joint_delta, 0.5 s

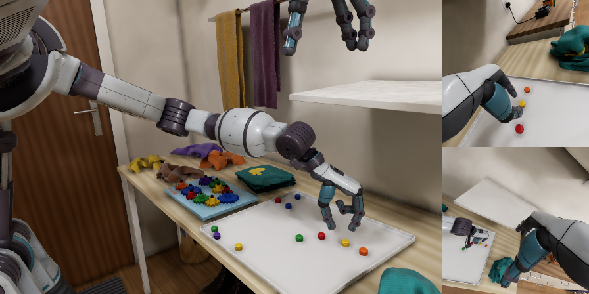R joints 127 77 -92 124 80 -80 48, 566 -352 525, 0 0 -100, 100 0 0, 119, tips 21 -14 152, 30 130 154, 6 130 155. L joints 71 10 -80 76 43 -53 36, 729 -223 65, -5 -7 -100, -81 58 0, 15, tips 22 -33 153, 23 -83 155, 9 -54 93. Torso joints 549. Camera 165 -845 518, 35 90 -26, 92 -38 -8

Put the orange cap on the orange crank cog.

R500500500500500501501500t500500500i500500500 L497417498391474524519501t500501500i500500500m500500500
